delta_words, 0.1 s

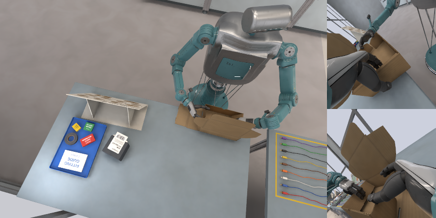R 317 1112 444, 97 7 -24, -23 -10 -97, 73, tips 20 4 125, 21 91 126, 6 94 125. L 531 1151 383, -4 100 0, 97 4 -25, 52, tips 15 -16 124, 22 -83 125, 4 -83 125. Base. Camera 2056, 3 92 40, 100 -3 0

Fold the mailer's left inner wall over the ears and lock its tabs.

R down 5 tipaway 0 open 2t495499499i500501499m499500500 L right 3 down 5 near 3 tipnear 1 tipright 2 close 4t500496500i500500500m500500500 B500500500
